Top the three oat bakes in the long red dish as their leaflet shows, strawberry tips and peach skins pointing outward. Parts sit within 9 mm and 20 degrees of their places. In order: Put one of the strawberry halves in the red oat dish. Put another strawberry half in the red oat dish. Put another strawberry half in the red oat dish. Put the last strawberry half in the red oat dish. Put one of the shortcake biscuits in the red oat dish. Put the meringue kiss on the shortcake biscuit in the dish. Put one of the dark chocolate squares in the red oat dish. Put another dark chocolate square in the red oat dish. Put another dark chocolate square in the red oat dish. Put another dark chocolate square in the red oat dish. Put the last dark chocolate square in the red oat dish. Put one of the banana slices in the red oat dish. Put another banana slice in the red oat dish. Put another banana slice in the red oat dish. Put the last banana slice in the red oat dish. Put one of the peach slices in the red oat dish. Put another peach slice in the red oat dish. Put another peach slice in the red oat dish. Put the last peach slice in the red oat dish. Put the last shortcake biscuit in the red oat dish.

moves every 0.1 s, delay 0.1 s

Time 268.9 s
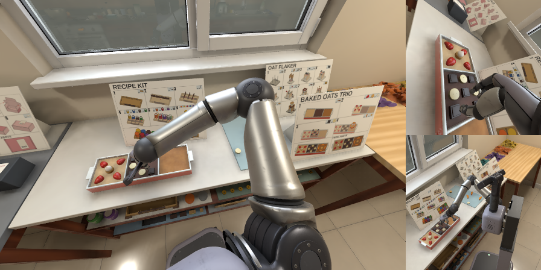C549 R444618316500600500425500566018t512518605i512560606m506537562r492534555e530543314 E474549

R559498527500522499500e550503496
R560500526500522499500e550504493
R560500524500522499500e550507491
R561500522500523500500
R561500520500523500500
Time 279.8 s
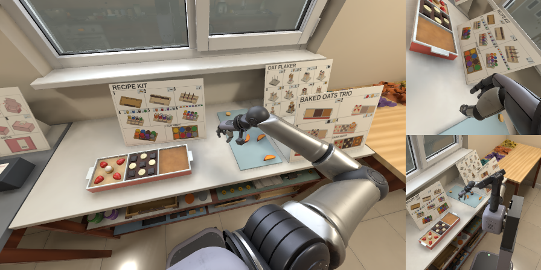C549 R527616345499600500426499567018t512518605i512561605m505536562r492534556e596582280 E474549

R568500489500518499500
R568500485500519499500
R567501483500520498500
R565506480499522498500
R562511479499522498500e491523456
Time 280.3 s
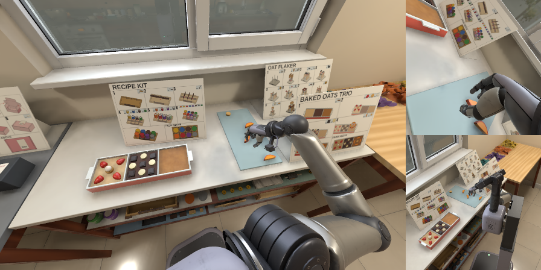C549 R556616339499600501446499584018t512518605i512561605m505536562r492534556e597601259 E474549

R556517479499521499500
R547522481500519499500e491512460
R533524486500515499500e497499465
R519522491500510499500e501492475
R508513496e502491487
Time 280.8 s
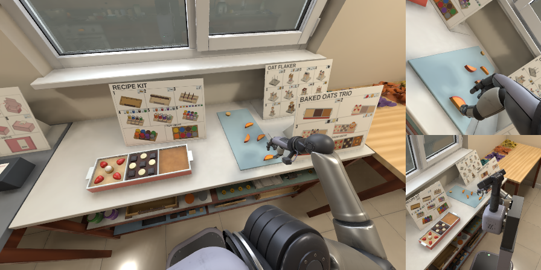C549 R577625330499600501472499596018t512518605i512561605m505536562r492534556e593608241 E474549

R502506499
hold
hold
hold
R499505506500502499500e504493503
R498511510500504499500e507488505
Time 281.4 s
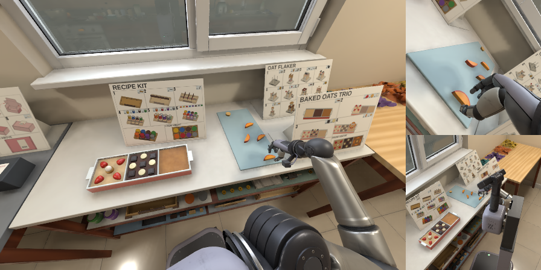C549 R578628330500600500474500597018t512518605i512561605m505536562r492534556e593606237 E474549

R498517510e506489504
R498520505e504491500
R499514501500501500500e502494498
R499507500
hold
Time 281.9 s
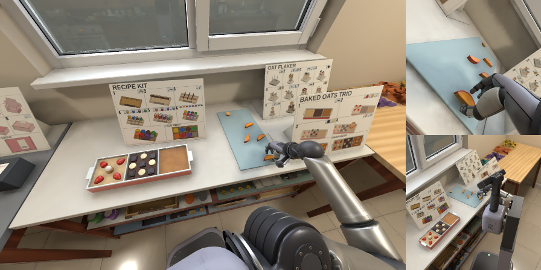C549 R578635332501600500478500598018t512518605i512561605m505536562r492534556e595601237 E474549

R499500500
hold
Rt500505500i500497500
Ri500496500
Rt500505500i500496500
R499500500500499501500t500505500i500496500
Rt500504500i500496500
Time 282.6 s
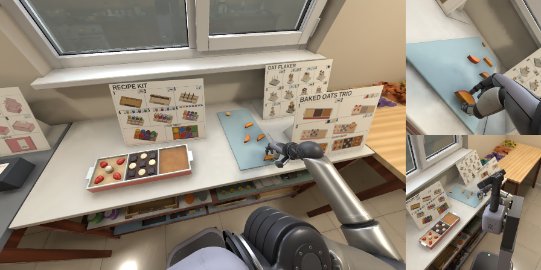C549 R578635332500600500478500598012t512523605i512558605m505536562r492534556e595601237 E474549

Rt500505500i500496500
Rt500505500i500495500
Rt501503499i501497499
R499497500t501507498i501493498m500500498r500500497
R499488500m500500497
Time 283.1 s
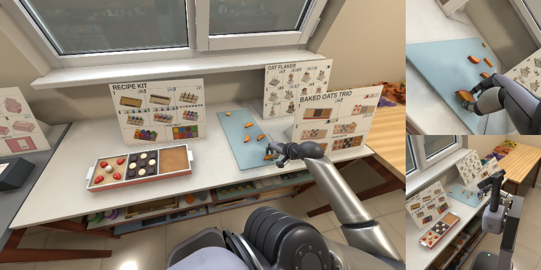C549 R578635332499600500477500597007t512526605i513555605m505536562r492534556e595601237 E474549

R496476501499500499500t501509497i501492498
R484466505m500500497r500500498
R469462509t500508498m500500497r500500498
R454465513r500500498e508489533
R444472515e506488542
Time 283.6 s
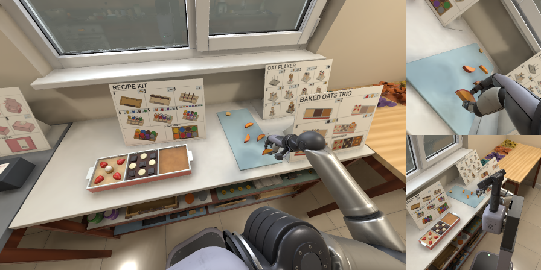C549 R572623334500600499477501597006t513527604i513555605m505537557r492534551e597598242 E474549

R437481515500499500500m500500498r500500498
R434488514
R432494511
R432497509m500501498r500501499
R432499507500499501500
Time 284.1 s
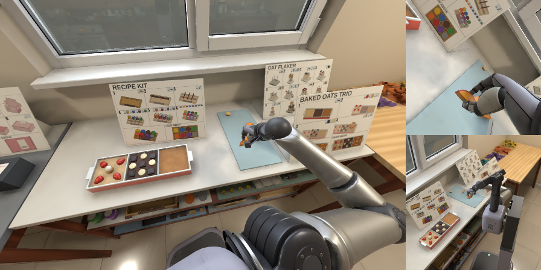C549 R544617341501600499476501597006t512527605i513554605m505537555r492534549e600590262 E474549

R432499506
R431499504
R431500502501499500500
R431500499
R431500497
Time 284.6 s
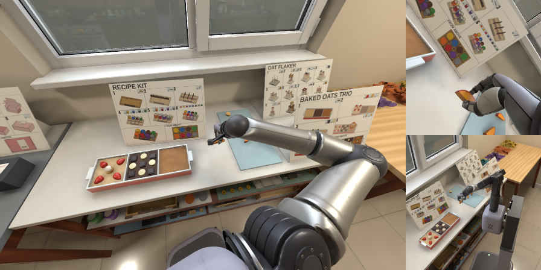C549 R515617343501600499475501597006t512527605i513554605m505538554r492535549e592571288 E474549

R431499495500499501500
R431500493
R432500491e437478535
R433502490500499500500e435486530
R439506489
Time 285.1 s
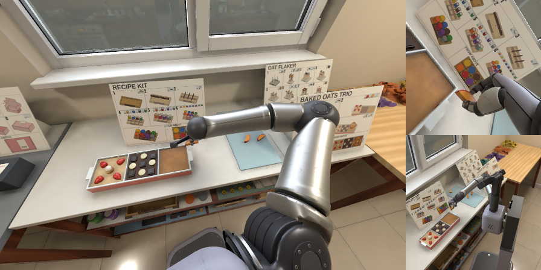C549 R485617341501600499474501597006t512527605i513554605m505538554r492535549e567555309 E474549

R447511489
R462515491
R476517494
R488512496
hold
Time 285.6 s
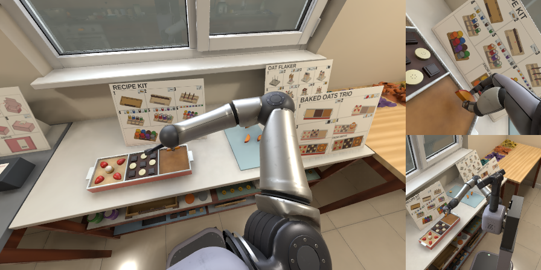C549 R467623338501600499474501597006t512527605i513554605m505538554r492535549e545553317 E474549

R499501499
hold
hold
Rt502508498
hold
R500499499
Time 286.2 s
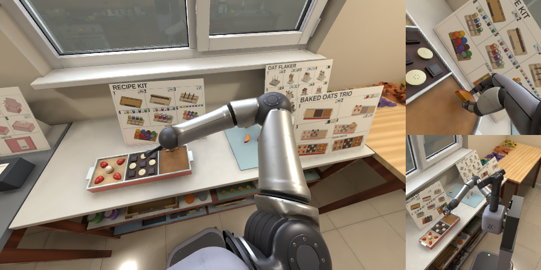C549 R466624338500600499474501596006t513527605i513554605m505538554r492535549e544554317 E474549

hold
hold
R500504497501499500500
R500508496
R500512496
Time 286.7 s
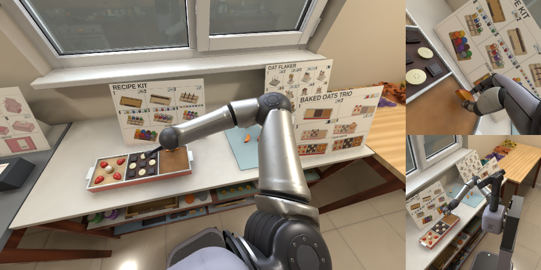C549 R466624338500600500473500596006t513527605i513554605m505538554r492535549e544554317 E474549

R500512498
hold
hold
R499500499
hold
hold
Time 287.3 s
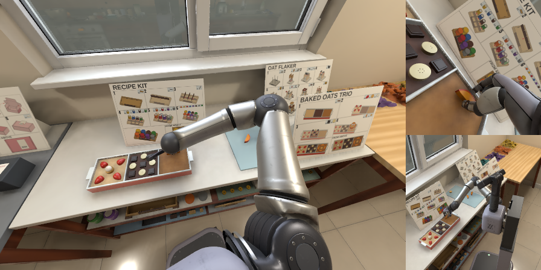C549 R466628337500600500473500596006t513527605i513554605m505538554r492535549e543556318 E474549

Rt500507498
Rt500506499i501494499
Rt500502500i500498500
R500499499t500499500i500501500
Rt500498500i500502500
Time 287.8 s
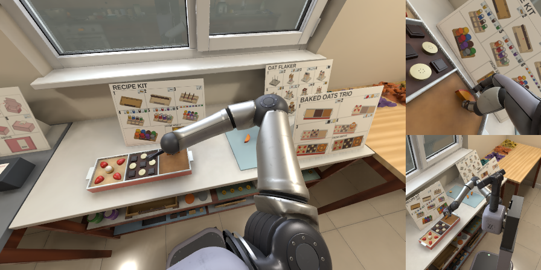C549 R466628337500600500473500596007t513526605i513555606m505538554r492535549e543556318 E474549

Rt500497500i500503500
hold
Rt500496500m500500501r500500501
Ri500499500m500499504r500499504
Rm500500505r500499505
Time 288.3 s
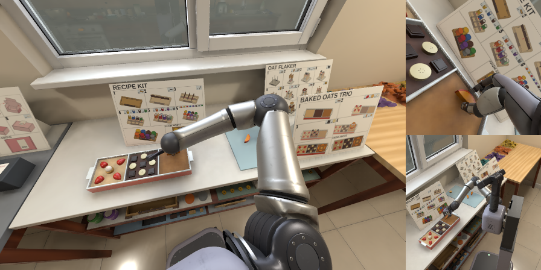C549 R466628337500600500473500596013t513522605i513558606m505537554r492535549e543556318 E474549

Rm500500505
R499498499r500500503
R499496499
R499493499m500500502
R501485500r500500501
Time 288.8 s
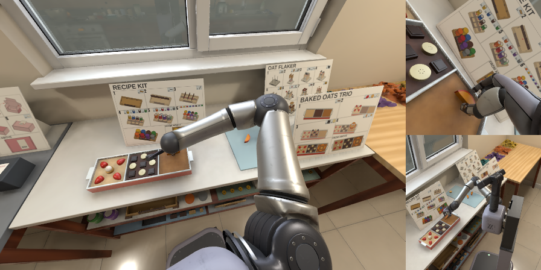C549 R466628337500600500473500596014t513521605i513557606m505537560r492534555e543556318 E474549

R505476502m500500502
R518472508500501500500e526493493
R533473515500502500500m500500501
R547482522500503500500
R555490526500503500500
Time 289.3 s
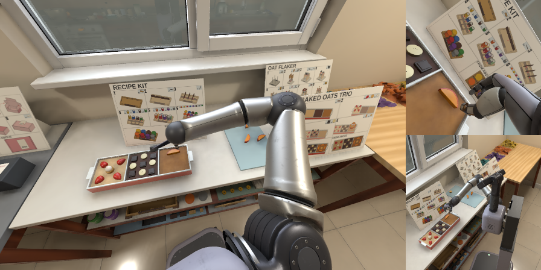C549 R474618341500600500474500597013t513521605i513557606m505537562r492534555e551553315 E474549

R557496527500503500500
R558498528500504500500
R558499528500504500500e546520476
R559499528501504500500
R559500528501504500500
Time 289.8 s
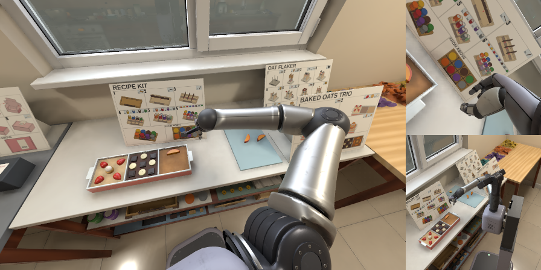C549 R499616353499600500479500598013t513521605i513557606m505537562r492534555e573557306 E474549

R559500528500504499500
R558499528500504499500
R558500528500503499500
R559499528500503500500
R559500528500504500500
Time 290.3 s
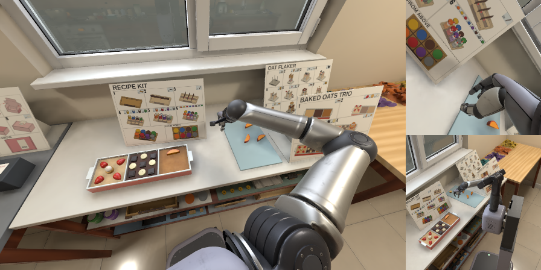C549 R526617365500600500485500599013t513521605i513557606m505537562r492534555e587566295 E474549

R559500528500504500500
R558502529501504500500
R558506528501504499500
R556511527501504499500
R550518524500503499500
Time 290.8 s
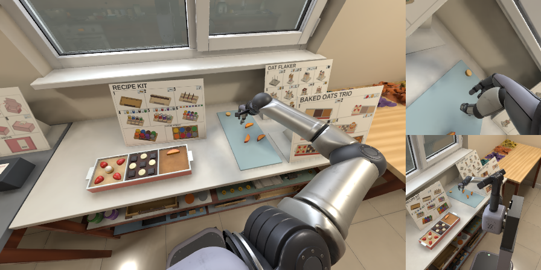C549 R552618378499600500490500600013t513521605i513557606m505537562r492534555e591571289 E474549

R541522520500503500500
R528524514
R516521508
R506514503
R501506500
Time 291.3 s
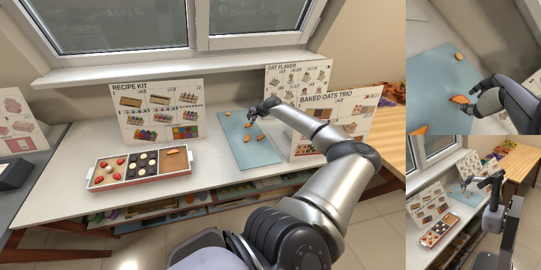C549 R567628384499600500493500600013t513521605i513557606m505537562r492534555e590571290 E474549

hold
hold
hold
R499505503t500497500i500503500
R500510506500501499500
R500516506
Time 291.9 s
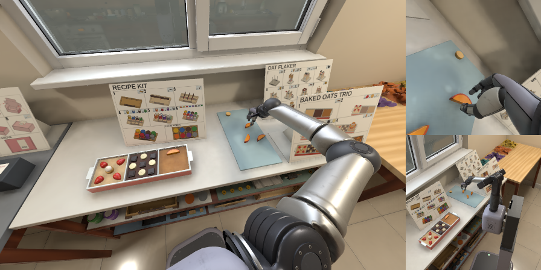C549 R567629385499600500493500600014t513521605i513558606m505537562r492534555e590571291 E474549

R500517502
R499512500
hold
hold
hold
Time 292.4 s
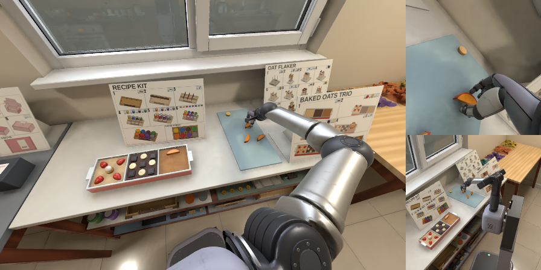C549 R567635386500600500494500600018t512518605i513560606m505537562r492534555e588570294 E474549

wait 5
Rt500508500i500494500
R499498499500499501500
Ri500494500
Rt500507499i500493499
Rt500504499i500495499
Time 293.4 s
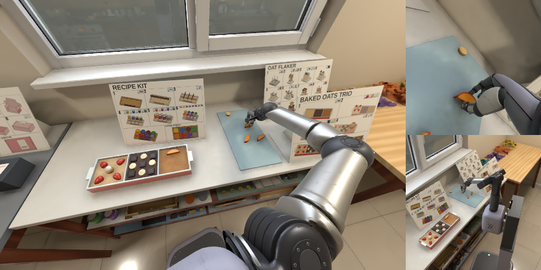C549 R567635386500600500493500600009t513524605i513555606m505537562r492534555e588570293 E474549

Rt500508497i501491497m500500498r500500498
Rm500500497
R499498499t500510498i501491498r500500497
R499488499m500500497
R496476498500498500500r500500498
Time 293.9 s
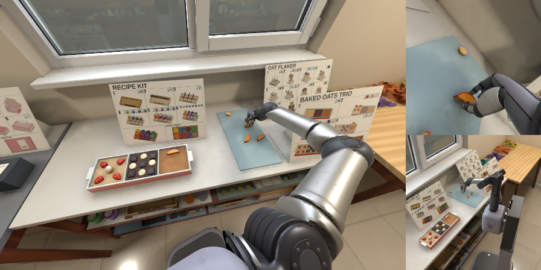C549 R567635386499600500493500600007t512525605i513554606m506537559r492534553e588570293 E474549

R486465492500493500500
R473461484500487499500m500500497r500500498
R460465477500482499500
R451472472500479499500t501508497r500500498
R445481468499478500500
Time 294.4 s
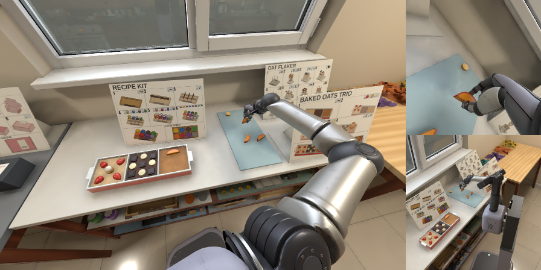C549 R557620381500600500478500597007t513526605i513554606m506537556r492534550e591571290 E474549

R442488467499477500500
R441494466499477500500t500508498m500500499r499501499
R441497466500477500500
R441499466500477501500
R441500466499477501500e492494512
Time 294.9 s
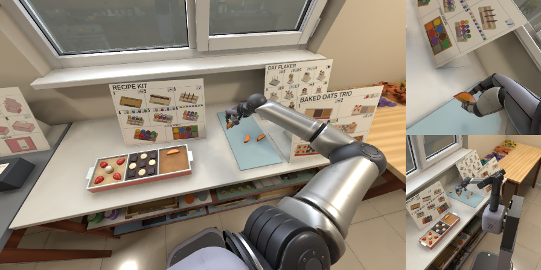C549 R532616367501600500446500584007t513526605i513554606m506537554r491535549e591570289 E474549

R441500466499477500500
R441500466499477500500
R441499466500478500500
R441499466500478501500
R441500466500478501500
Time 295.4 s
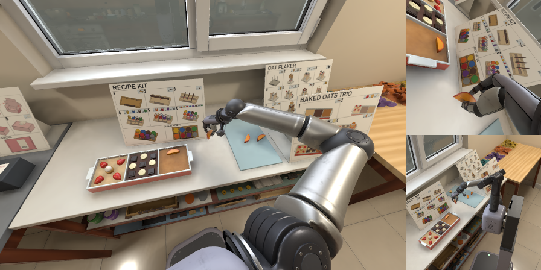C549 R508616354501600500422501563007t513526605i513554606m506537554r491535549e586566296 E474549

R441500466500477501500
R441500466500477500500
R441499466500477500500
R441500466499477500500e458490524
R442501467500478501500e457494522
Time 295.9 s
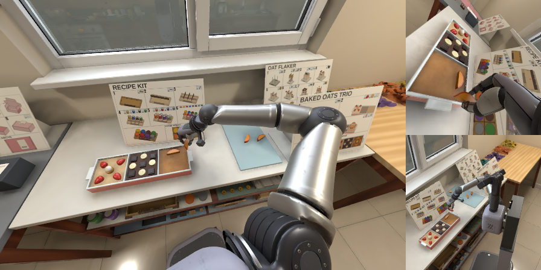C549 R480617338501600500405501530007t513526605i513554606m506537554r491535549e572558307 E474549

R447506469500479501500e456499520
R454510473500482501500e459502517
R467515480500486500500
R479517487500490500500
R490512494
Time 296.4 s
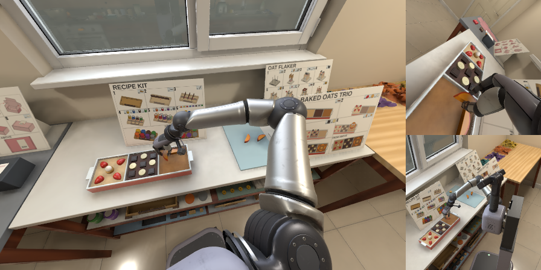C549 R460621327501600500400501502007t513526605i513554606m506537554r491535549e554557315 E474549

R496506497
hold
hold
hold
R500504499500500501500
R501509498
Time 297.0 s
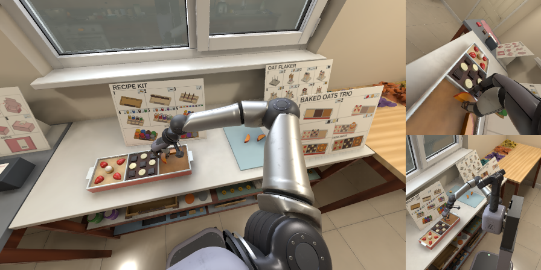C549 R458623326501600500400501499007t513526605i513554606m506537554r491535549e551558317 E474549

R501512498
R501512499
R500508499
Rt499508498i502490497r500501499
hold
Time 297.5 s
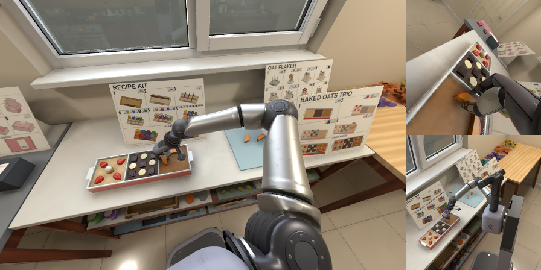C549 R458628326500600500400500499007t513526605i513554606m506537554r491535549e551560317 E474549

hold
R499499499t500506498i501493498
R499498499t500502500i500498500
R499496499t501500500i500501500
R500492499t501498500i500503500
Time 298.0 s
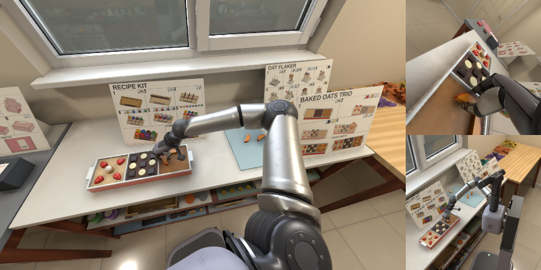C549 R458628326500600500400500499009t512524605i513554606m506537554r491536548e551560317 E474549

R501484500500501500500t501497500i500503500
R504477501500502500500t500496500i500504500
R517473505500506500500m500500501r500499502
R533475510500509499500t500499500m500499504r500499504e536494486
R548482515500513499500i499500499m500499506r500498505e548502481
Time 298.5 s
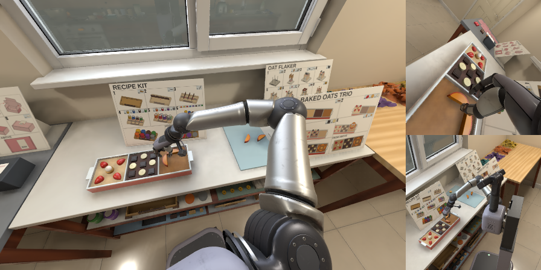C549 R462620327500600500400500503015t512520605i513559606m506537555r491536549e554557315 E474549

R556490518500514499500m500500505r500499505
R559496519500515500500m500500504
R560498519500515500500i500499500r501500502
R560499519500515500500
R560499519500515499500r500500501
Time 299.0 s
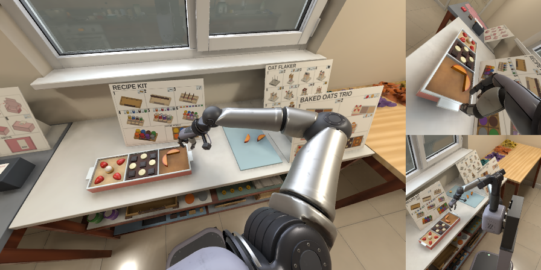C549 R487616335499600500403499525014t512521605i512558605m506536561r492534554e575560305 E474549

R560500520500515499500m499500501
R560500520500516499500
R560500520500516499500
R560499519500515499500
R560499519500515499500
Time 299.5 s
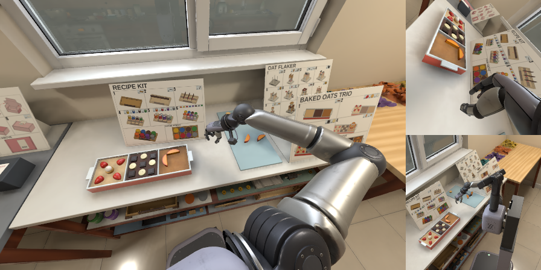C549 R514616344500600500412500547014t512521605i513558605m505536562r491534555e591571289 E474549

R560499520500515499500
R560500520500516500500
R560502520500515500500
R559507520500515499500
R557512519500515499500
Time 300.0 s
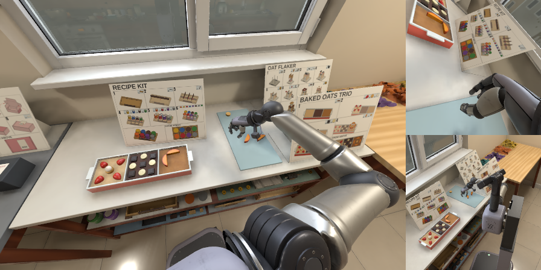C549 R541617352499600500425500566014t512521605i513558605m505536562r491534555e597581276 E474549

R550519517500514499500
R541523514501512499500
R528524509501509499500
R516521505500506499500
R506513502500503500500
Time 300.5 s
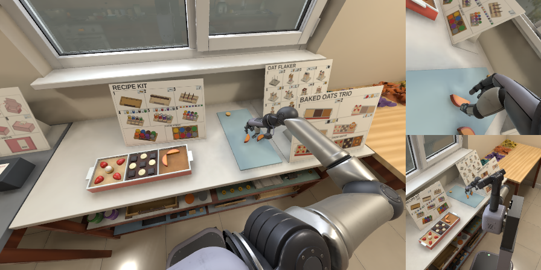C549 R559625358500600500437500578014t512521605i513558605m505536562r491534555e599585271 E474549

hold
hold
hold
R497505503500499500500t500497500i500503500
R495511507500498500500
R495517507
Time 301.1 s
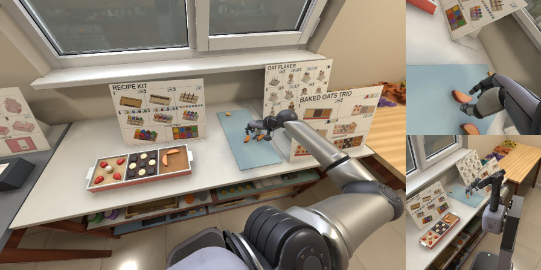C549 R561628359500600500439500580014t512521605i513558605m505536562r491534555e599585271 E474549

R497519504
R499514500
hold
hold
hold
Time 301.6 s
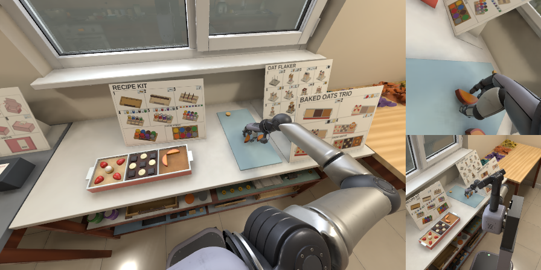C549 R560635361500600500438500579018t512518605i513561605m505536562r491534555e598583274 E474549

R498499500500499499500t500507500i500496500
Ri500495500
Rt500507500i500495500
R499499500500499500500t500507500i500495500
Rt500506500i500495500
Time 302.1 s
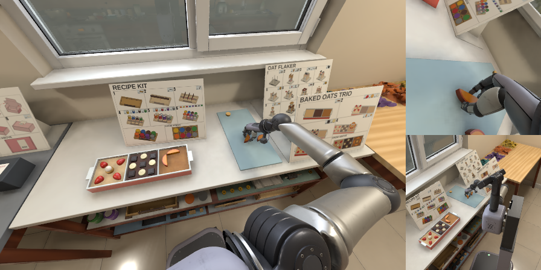C549 R560635361501600500437500578009t512524605i513557606m505536562r491534555e598583274 E474549

Rt500503499i500498499
Rt501506498i501493498m500501499r500500499
R499498499t501507497i501492497m501500497r500500497
R499488499500501500500t501509497i501491498
R496476498500502500500t500508498m500500497
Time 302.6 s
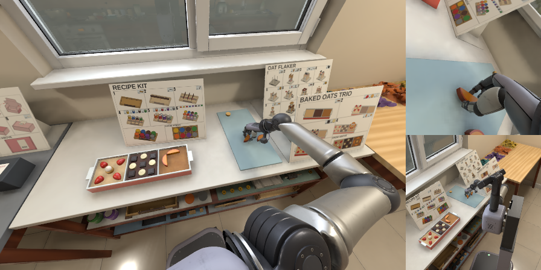C549 R560635361500600500437500578007t513526605i513555605m505537561r491534553e598583274 E474549

R484465497501505500500m500500497r500500498
R470462493500507500500r500500498
R454465489500510500500
R444472486500511500500m500500497r500500498
R438481483500513500500
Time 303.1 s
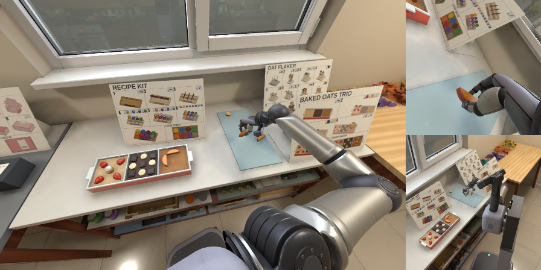C549 R549621358500600500445500583007t513526605i513555605m506536557r491534551e598582274 E474549

R436488481500513500500
R436494478500513501500m500501499r500501499
R436497476500513501500
R437499473500513501500
R438499471500513501500
